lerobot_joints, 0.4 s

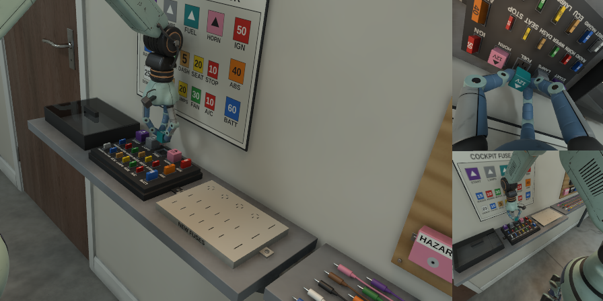R joints 8 33 92 1 48 -83, 523 -78 87, 0 0 -100, 27 96 -1, 16, tips 0 -32 145, 1 5 144, -8 5 141. Torso joints 284. Base. Camera -297 -698 552, 80 40 -44, 49 -86 11
{"j1.pos": 8.2, "j2.pos": 32.8, "j3.pos": 92.0, "j4.pos": 1.0, "j5.pos": 48.0, "j6.pos": -83.4, "grip.pos": 11, "thumb_x.pos": 0.0, "thumb_y.pos": -32.4, "thumb_z.pos": 145.0, "index_x.pos": 0.9, "index_y.pos": 5.0, "index_z.pos": 143.9, "middle_x.pos": -8.5, "middle_y.pos": 5.3, "middle_z.pos": 140.8, "t1.pos": 283.7, "forward.pos": 0.0, "left.pos": 0.0, "turn_left.pos": 0.0}

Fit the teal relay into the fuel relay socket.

{"j1.pos": 8.2, "j2.pos": 34.4, "j3.pos": 92.5, "j4.pos": 1.3, "j5.pos": 45.8, "j6.pos": -83.7, "grip.pos": 18, "thumb_x.pos": 0.0, "thumb_y.pos": 2.3, "thumb_z.pos": 127.9, "index_x.pos": -31.7, "index_y.pos": -18.2, "index_z.pos": 103.8, "middle_x.pos": 20.1, "middle_y.pos": -11.2, "middle_z.pos": 113.6, "t1.pos": 283.7, "forward.pos": 0.0, "left.pos": -0.1, "turn_left.pos": 0.0}
